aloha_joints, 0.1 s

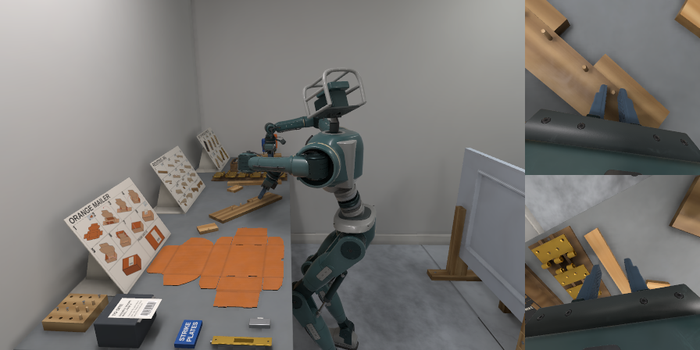R joints 121 59 -124 95 -75 83 22, 471 -350 149, 0 -1 -100, -15 99 0, 41. L joints 88 -1 -105 99 -123 87 -66, 422 -72 35, 49 7 -87, 14 -99 0, 20. Torso joints 355. Base. Camera -249 1439 656, 38 -88 -29, -92 -39 -3
[1.532, -0.026, -1.839, 1.735, -2.146, 1.511, -1.147, 0.18, 2.115, 1.024, -2.162, 1.663, -1.310, 1.442, 0.387, 0.37, 0.355, 0.000, 0.000, 0.000]

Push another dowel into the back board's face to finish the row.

[1.554, -0.021, -1.816, 1.744, -2.118, 1.527, -1.159, 0.18, 2.115, 1.024, -2.162, 1.663, -1.311, 1.443, 0.387, 0.37, 0.355, 0.000, 0.000, 0.000]
